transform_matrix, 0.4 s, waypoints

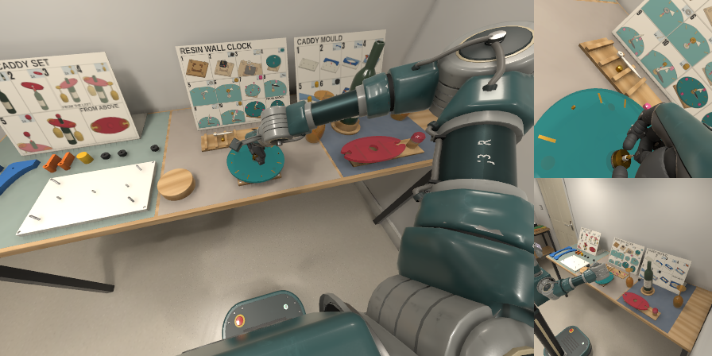R 551 -85 39, 0 -2 -100, 96 28 -1, 10, tips 17 29 106, 18 65 108, 7 44 74, -10 41 66, -22 39 59. Base. Head -14 53. Camera 125 -22 492, 59 -14 -80, -24 -97 0
matrix: -0.280 0.960 -0.001 0.551 0.960 0.280 -0.019 -0.085 -0.018 -0.006 -1.000 0.039; gripper: 0.010; thumb: 0.017 0.029 0.106; index: 0.018 0.065 0.108; middle: 0.007 0.044 0.074; ring: -0.010 0.041 0.066; little: -0.022 0.039 0.059
base: 0.000 0.000 0.000
head: -0.240 0.921

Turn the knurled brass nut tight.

matrix: -0.318 0.948 0.003 0.553 0.948 0.318 -0.012 -0.085 -0.013 -0.001 -1.000 0.039; gripper: 0.009; thumb: 0.017 0.030 0.106; middle: 0.007 0.043 0.074; little: -0.021 0.039 0.059
head: -0.238 0.920
